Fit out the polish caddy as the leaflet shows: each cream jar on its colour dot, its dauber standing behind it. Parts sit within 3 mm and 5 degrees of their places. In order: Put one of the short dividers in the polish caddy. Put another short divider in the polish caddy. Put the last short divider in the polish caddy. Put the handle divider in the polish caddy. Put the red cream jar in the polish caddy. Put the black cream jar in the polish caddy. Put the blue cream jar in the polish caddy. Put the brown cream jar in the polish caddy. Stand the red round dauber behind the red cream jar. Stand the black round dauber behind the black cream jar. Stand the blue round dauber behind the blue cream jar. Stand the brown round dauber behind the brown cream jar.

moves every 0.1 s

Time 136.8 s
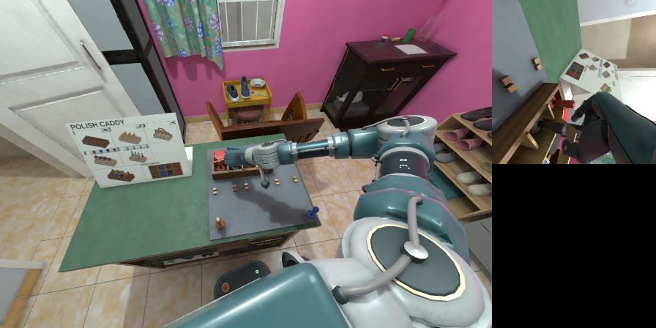C555 R490639355486571569402498482021t515522624i515572626m506544574r490540566l479540559e593568311 E478555

R537493473498504500500
R542495469498504499500
R541496469498504499500
R540497470497504500500
R541498470497504500500
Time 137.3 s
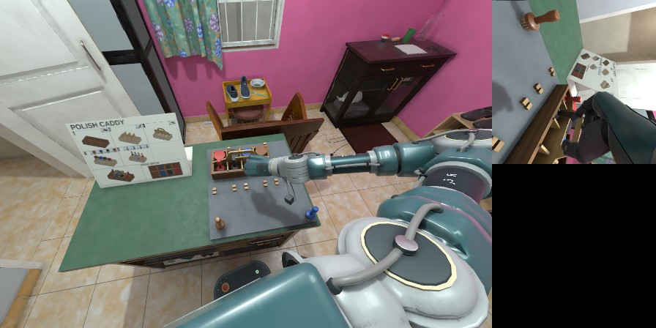C555 R512636340491574567401498490021t515522624i515572626m506543574r490540566l478539560e610561294 E478555

R542498469498505499500
R542498469498504499500
R541499469497504499500
R541501469497504499500
R542501470498505499500e514479446
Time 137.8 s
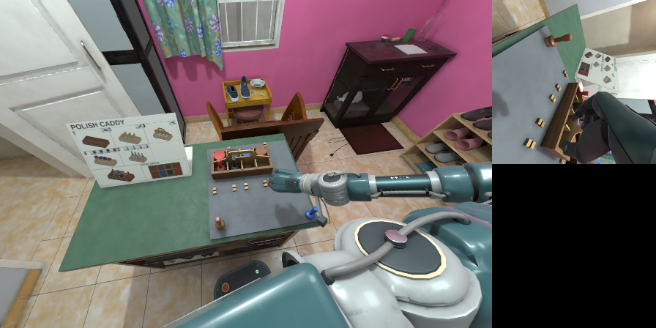C555 R535636324498577564400499498021t515522624i515572626m506543574r490540566l478539560e620547271 E478555

R542502470498505500500
R541504470498504500500
R541505469497504499500
R540506470497504499500
R535506474498504500500
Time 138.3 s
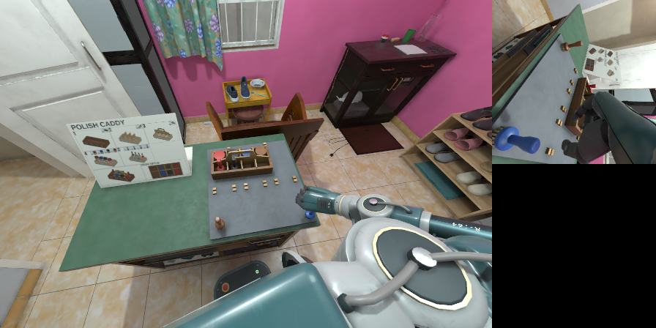C555 R558638308503580560400500506021t515522624i515572626m506543574r490540566l478539560e622544235 E478555

R528505480498503500500
R518503488
R507502496499501499500
hold
R498500501
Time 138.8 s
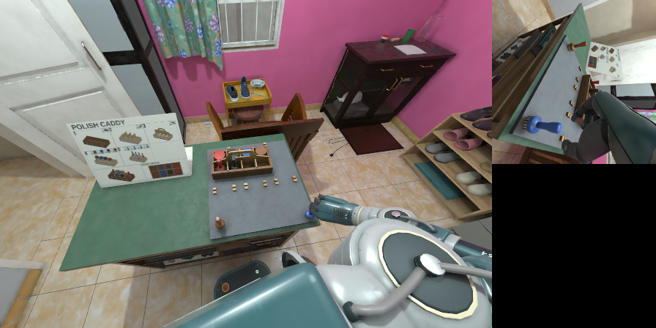C555 R567640302506581559400500509021t515522624i515572626m506543574r490540566l478539560e619545221 E478555

hold
hold
hold
hold
R498500502
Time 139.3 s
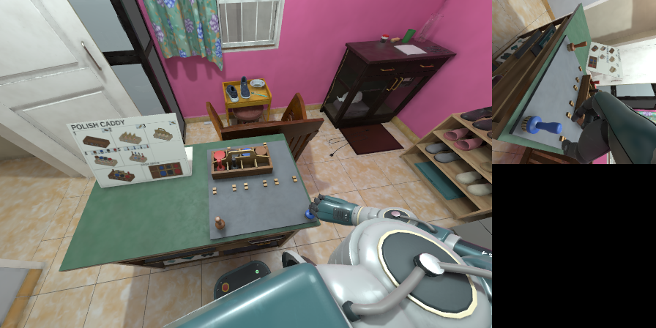C555 R567640302506581559400500509021t515522624i515572626m506543574r490540566l478539560e619544221 E478555

hold
hold
R499500501
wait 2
R498507502t500498500i500502499
R498515504
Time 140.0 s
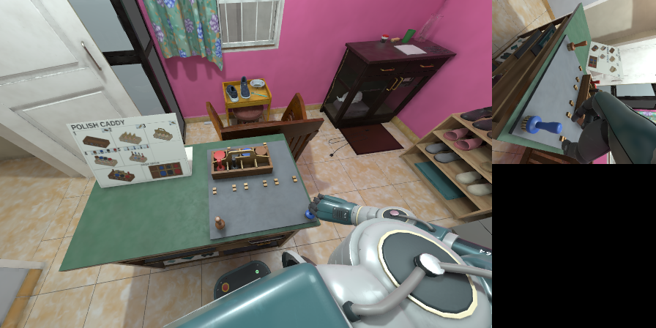C555 R567641302506581559400500509021t515522624i515572626m506543574r490540566l478539560e619546223 E478555

R499518503
R499517501
R498513500
R498508500
R499504500
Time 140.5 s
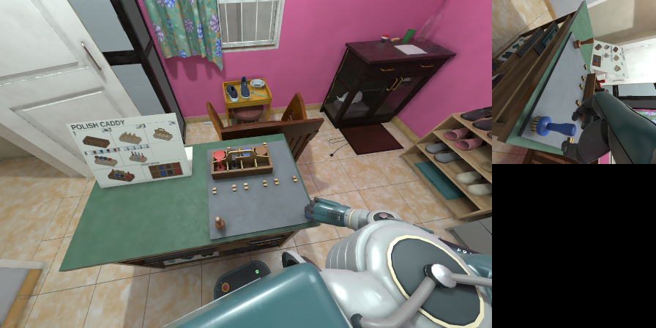C555 R567649303506581559400500509023t514520624i515574625m506543574r490540566l478539560e620553224 E478555

hold
hold
hold
Rt501505500i500496500
hold
Rt500505500
